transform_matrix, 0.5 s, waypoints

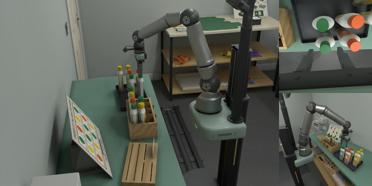R 406 -289 220, 0 0 -100, 5 -100 0, 54. Base. Camera 582 1543 1032, -8 -88 -47, -99 11 -4
matrix: 0.999 0.051 0.001 0.406 0.051 -0.999 -0.001 -0.289 0.001 0.001 -1.000 0.220; gripper: 0.054
base: 0.000 0.000 0.000

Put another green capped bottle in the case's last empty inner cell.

matrix: 0.999 0.054 0.001 0.406 0.054 -0.999 -0.001 -0.288 0.001 0.001 -1.000 0.186
